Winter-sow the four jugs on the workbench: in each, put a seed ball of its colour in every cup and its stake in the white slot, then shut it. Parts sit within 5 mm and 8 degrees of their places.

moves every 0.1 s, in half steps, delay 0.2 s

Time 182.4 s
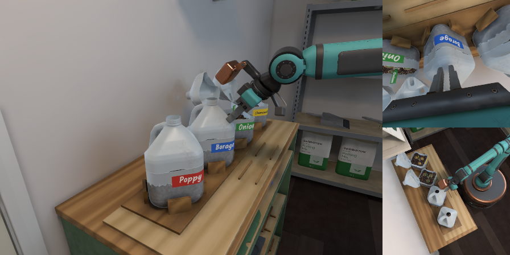C520 R530559426444576535447500415014

R490462562
R478456588
R469450603
R460442614
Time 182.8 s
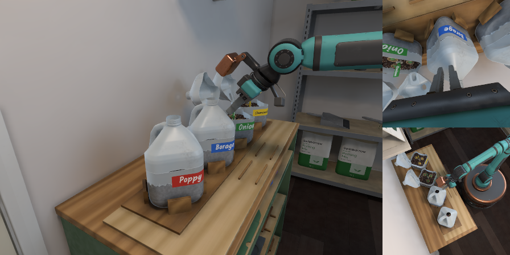C520 R530553433445576535447500415014

R455438618
R450432618
R446428617
R443426615
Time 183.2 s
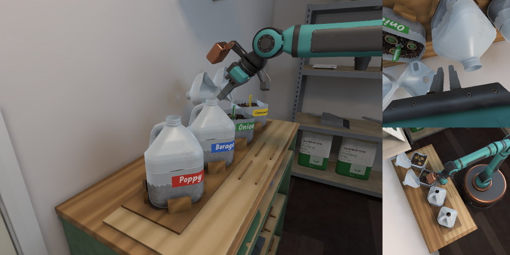C520 R524545450445576534447500415014

R441428614
R441430614
R442436617
R444448621
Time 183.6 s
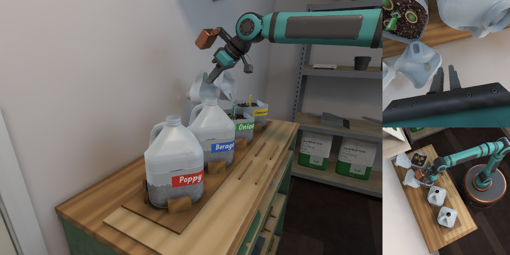C520 R515534468445576534447500415014

R449462624
R457486622
R467508618
R477530606
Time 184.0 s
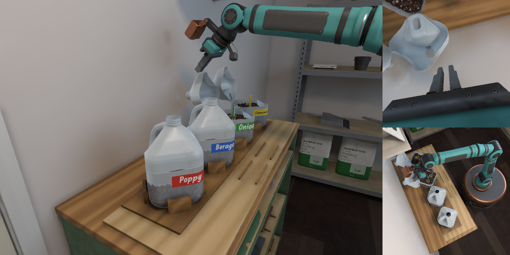C520 R506527487445576534447500415014

R486544590
R491548567
R496546545
R497530524
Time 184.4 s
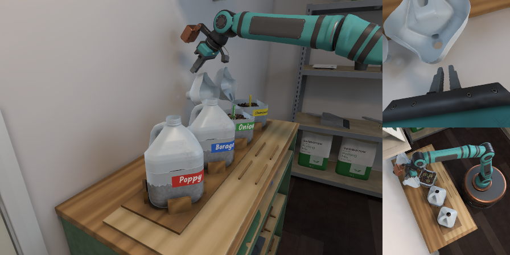C520 R501531503445576534447500415014

hold
hold
hold
R503498499
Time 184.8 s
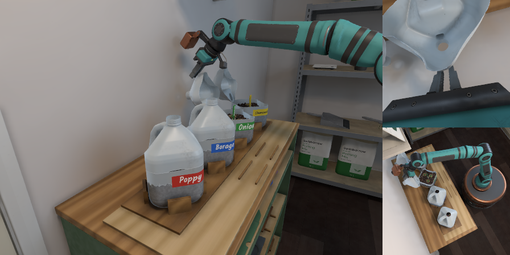C520 R501536508445576535447500415014

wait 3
R512490491
R524484484
R536478476
R547476470
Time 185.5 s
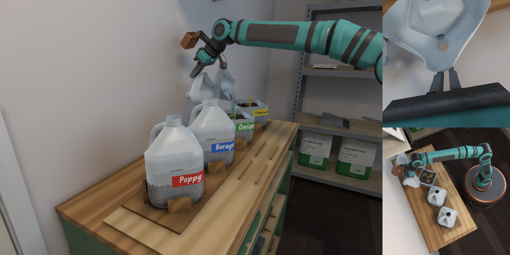C520 R501536507445576535447500415014

R560474464
R572472456
R587474448
R595480441
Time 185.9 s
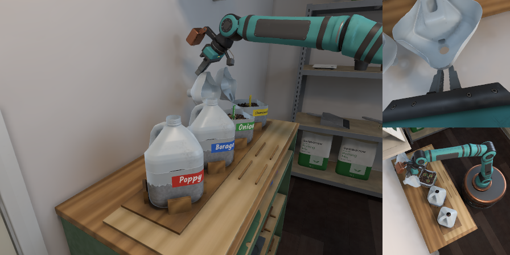C520 R508532503444575535447500415014

R603490437
R604498435
R604510435
R603522437
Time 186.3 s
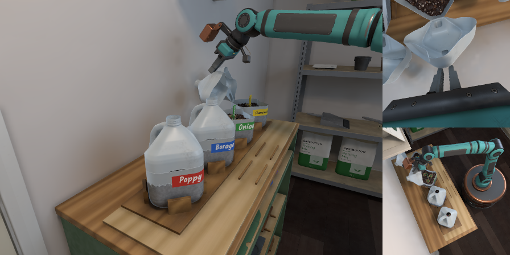C520 R522530494444575535447500415014

R599536439
R594548440
R589562444
R581572449
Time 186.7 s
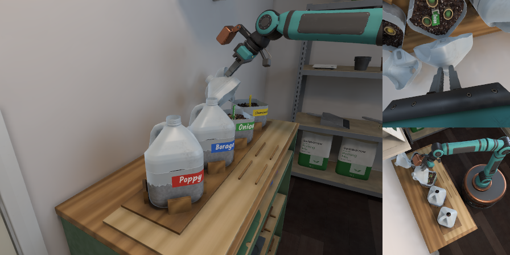C520 R538533485444575535447500415014

R572578456
R559580461
R547572470
R535562477500500500500
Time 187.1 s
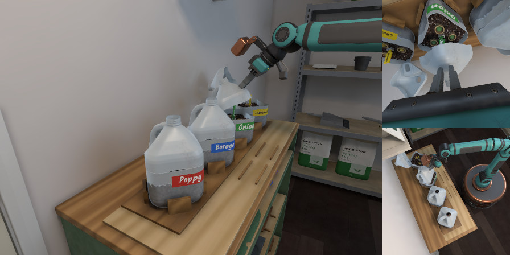C520 R550544477444575535447500415014

R525550483
R519540488
R515532491
R511528493
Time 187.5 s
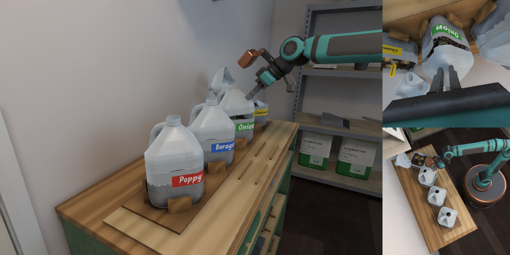C520 R556555474444575535447500415014

R509524494
R506520494
R505514496
hold
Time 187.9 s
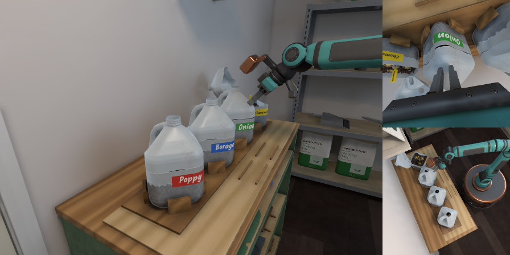C520 R557559473444575535447500415014

hold
hold
hold
R505492496
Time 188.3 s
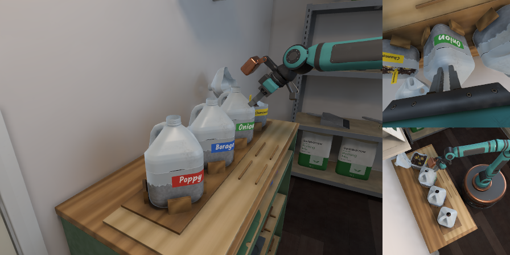C520 R558560472444575535447500415014

R509480496
R510470504
R509464515
R499464539
R490462562
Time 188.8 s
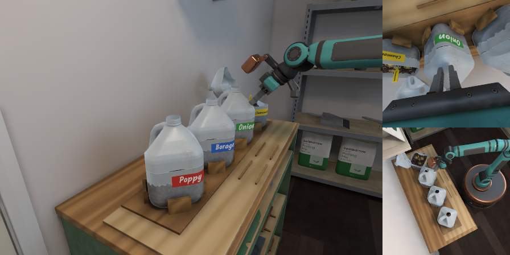C520 R559557472444575535447500415014

R478456588
R469448603
R460442614
R453438617
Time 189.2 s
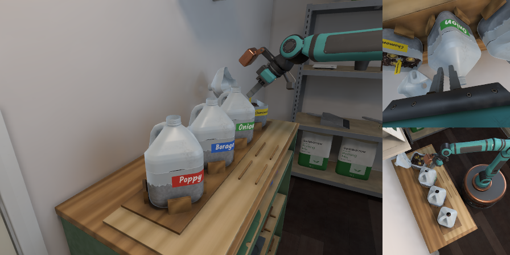C520 R557552482444575535447500415014

R449434617
R444430616
R443428615
R439426613
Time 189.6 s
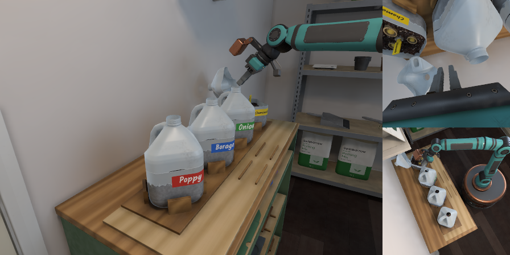C520 R550542500444576534447500415014

R439430613
R441434614
R443448618
R447462623
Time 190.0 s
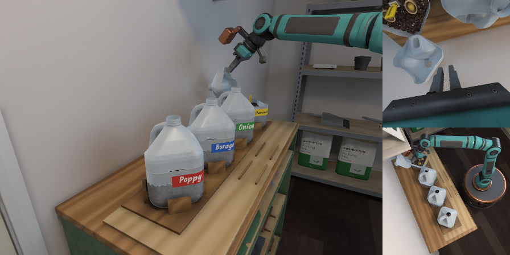C520 R541532518444576534447500415014

R454486622
R464508619
R475532605
R483546588
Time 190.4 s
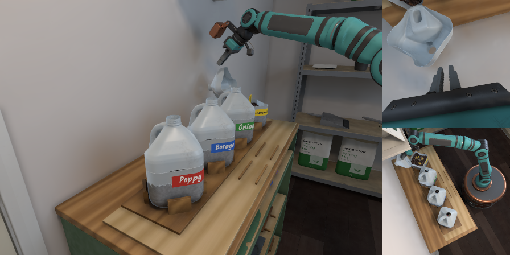C520 R532527540445576534447500415014

R490550565
R494544543
R497530524
hold
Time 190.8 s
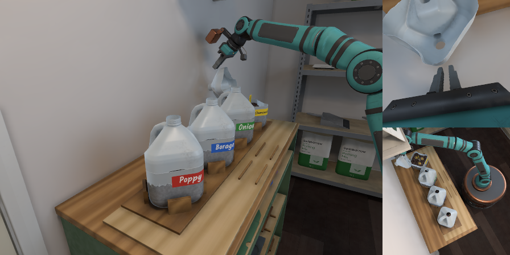C520 R530533551444576535447500415014

hold
hold
hold
hold
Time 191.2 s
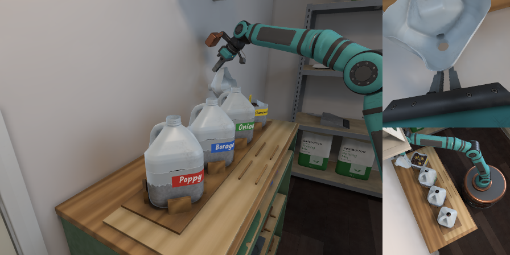C520 R529536554444575535447500415014

hold
R499498494
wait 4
R510490492
R521484485
R535478474
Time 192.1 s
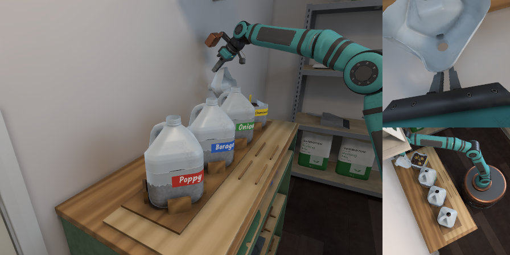C520 R529537553444575535447500415014

R545474469
R558472460
R571470454
R585474447
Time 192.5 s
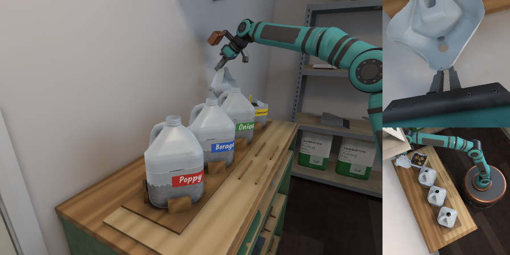C520 R533534551444575535447500415014

R595478439
R601490436
R602500434
R604510435
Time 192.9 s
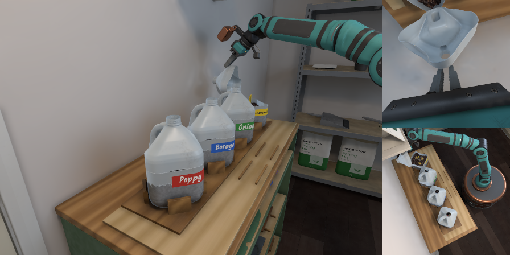C520 R545530543444575535447500415014

R599522435
R597536438
R592548439
R587560443
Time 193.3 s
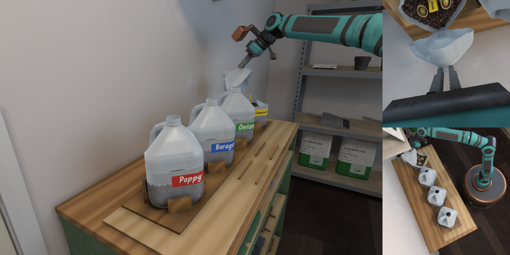C520 R561531534444575535447500415014

R579570448
R571578454
R560580460
R547572470
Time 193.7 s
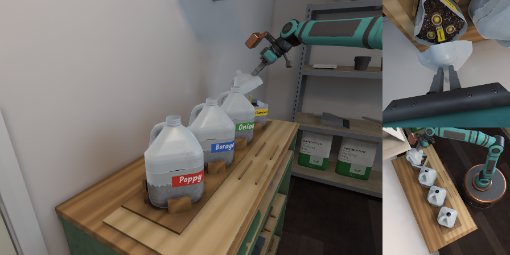C520 R574540525444575535447500415014

R534562476
R525550483
R518540486
R514532490
